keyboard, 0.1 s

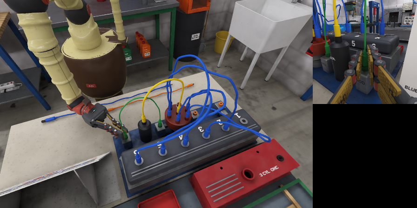R -149 561 339, 83 0 -56, -56 -1 -83, 12. Base. Camera 659, -2 76 65, 100 2 0

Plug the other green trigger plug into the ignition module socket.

> z18
